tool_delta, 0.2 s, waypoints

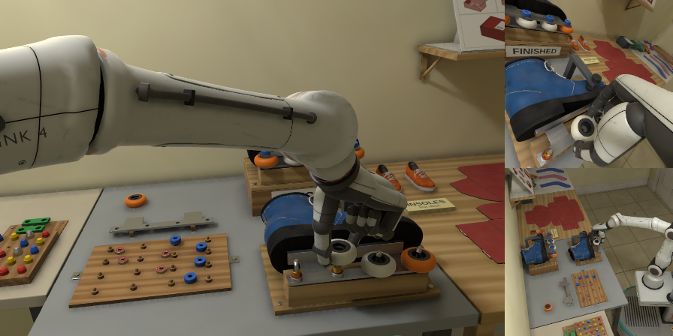R 131 398 605, -8 99 11, 76 -1 65, 33, tips 22 26 177, 22 98 178, 9 64 89, -14 60 80, -31 60 72. Base. Camera 516, -2 38 93, 100 5 0

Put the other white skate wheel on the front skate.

R498500515500500500485t502533492i504468490m500499500r500500500l501500500
